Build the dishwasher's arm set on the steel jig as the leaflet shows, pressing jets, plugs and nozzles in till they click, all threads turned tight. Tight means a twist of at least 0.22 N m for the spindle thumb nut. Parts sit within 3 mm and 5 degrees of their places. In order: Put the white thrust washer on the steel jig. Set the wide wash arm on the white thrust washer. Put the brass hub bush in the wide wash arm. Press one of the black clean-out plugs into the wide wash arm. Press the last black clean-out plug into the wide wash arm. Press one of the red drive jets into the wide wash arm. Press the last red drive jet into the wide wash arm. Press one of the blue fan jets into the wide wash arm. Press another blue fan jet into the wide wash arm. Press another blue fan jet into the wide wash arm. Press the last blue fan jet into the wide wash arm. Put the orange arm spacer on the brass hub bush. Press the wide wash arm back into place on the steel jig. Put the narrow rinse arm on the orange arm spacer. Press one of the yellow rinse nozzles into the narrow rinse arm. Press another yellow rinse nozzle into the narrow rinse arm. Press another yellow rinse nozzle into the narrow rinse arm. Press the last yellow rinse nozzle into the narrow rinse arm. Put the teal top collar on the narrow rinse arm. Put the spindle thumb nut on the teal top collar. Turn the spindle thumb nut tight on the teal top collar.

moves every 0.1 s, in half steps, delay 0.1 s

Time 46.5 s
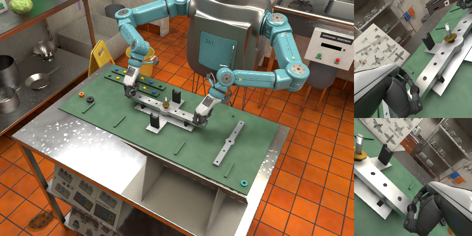C544 R453729526499600503450502413010t517529607i518563608m506545563e440680615 L532728480502600506570495571010t517471607i518437609m507455563e622680497

R500500500t501512495i502488494 L500502500t501488494i502513493
R500502500t499500500i501500500 L500504500t499500500i500501500
R500504500t500499500i501501500 Lt500501500i500499500
R500498502t500498500i501502500 L502498500t500502500i500498500
R502486502t499497500i500502499 L504486499t500503500i500498499
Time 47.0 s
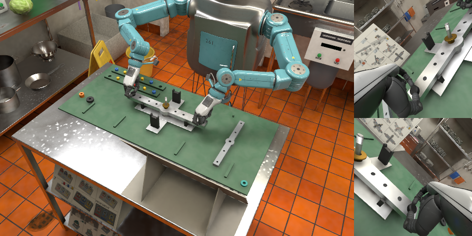C544 R453729526499600503450502413011t517529607i518565609m506545563e440680615 L531729480502600506570495571011t517471607i518436610m507455563e622680497

R500472508500498500500t499496500i499502499 L509472496500502500500t500504500i500498499
R501474535500490500500t500495499i499506499m500499504 L519470488500514500500t500507501i499492499m500501504
R498488565500478500500m500498507 L528478482500530502500t500503499i499494499m500502507
R497508591498464498500m500498507 L536484477500544502500i499496499m500502507
R498524604497454497500m500500506 L538484475498554502500m500500506
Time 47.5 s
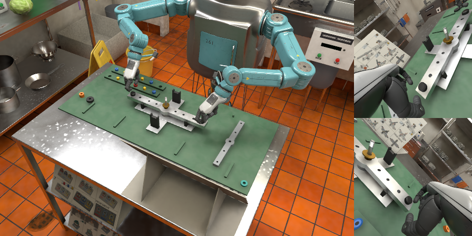C544 R453725535499600502460501408019t517523606i517571608m506543568e438678623 L536723477502600505580496560020t517478607i518429608m507457568e626678497

R500534594497458497500i499500500m500501504 L538484475498558502500i499500500m500500505
R499540573498470498500m500501503 L536488477500558502500
R499538545500482498500 L534490477499558504500
R500532520 L534492477497558503500
R501520506 L534492477498558502500
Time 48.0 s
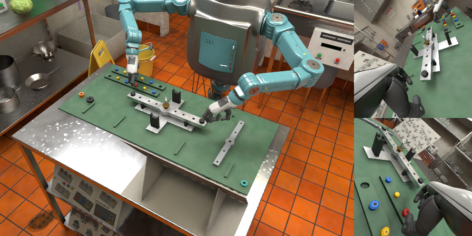C544 R452733554500600500487500401020t517522606i517571608m506544574e439674648 L546719471501600503599498512019t517477606i517429608m507457574e635676498

L533490478498558502500
L536490477498558502500
L538492475498556502500
L536494475498548500500e471488494
L533498478498538500500e477486495
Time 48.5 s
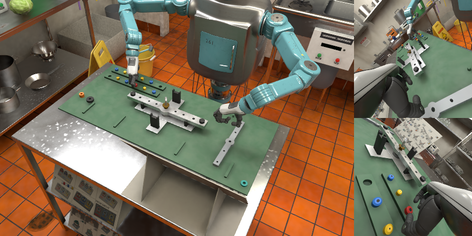C544 R452735555500600500487500401020t517522606i517571608m506544574e439674648 L555717465500600500592500462019t517477606i517429608m507457574e631677498

L526506485500522500500
L519512490500510500500
L509510494
hold
hold
